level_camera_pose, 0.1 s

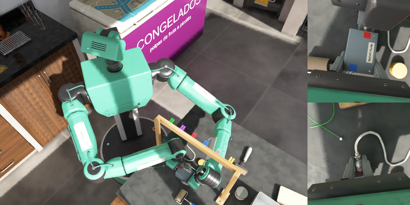R 46 1216 490, 0 100 0, 64 0 77, 17. L 105 1221 432, -39 86 32, 64 0 76, 60. Base. Camera 2047, -5 80 60, 100 6 0
R511804373500600500564500577017 L526805358461586532564500576060 B500500500

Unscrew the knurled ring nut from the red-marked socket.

R511804373502600502564497576000 L526805358462587532564501577050
